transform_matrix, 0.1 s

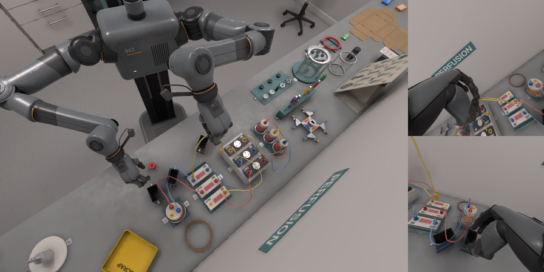R 541 -180 990, 1 30 -95, 100 0 1, 33, tips 17 22 124, 26 71 125, 6 71 125, -13 40 67. L 580 75 1243, 0 1 -100, -96 -27 0, 0, tips 17 -39 108, 24 -51 109, 6 -45 65, -13 -42 58. Base. Camera 778 -64 1780, -35 20 -92, 38 92 6
right matrix: 0.002 1.000 0.007 0.541 0.954 -0.004 0.299 -0.180 0.299 0.006 -0.954 0.990; gripper: 0.033; thumb: 0.017 0.022 0.124; index: 0.026 0.071 0.125; middle: 0.006 0.071 0.125; ring: -0.013 0.040 0.067
left matrix: 0.271 -0.963 0.001 0.580 -0.963 -0.271 0.009 0.075 -0.008 -0.004 -1.000 1.243; gripper: 0.000; thumb: 0.017 -0.039 0.108; index: 0.024 -0.051 0.109; middle: 0.006 -0.045 0.065; ring: -0.013 -0.042 0.058
base: 0.000 0.000 0.000

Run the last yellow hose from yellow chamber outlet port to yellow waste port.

right matrix: 0.002 1.000 0.007 0.542 0.954 -0.004 0.299 -0.143 0.299 0.006 -0.954 0.981; index: 0.026 0.072 0.125; middle: 0.006 0.072 0.125
left matrix: 0.271 -0.963 0.001 0.581 -0.963 -0.271 0.009 0.075 -0.008 -0.003 -1.000 1.243; thumb: 0.018 -0.043 0.106; index: 0.024 -0.046 0.106
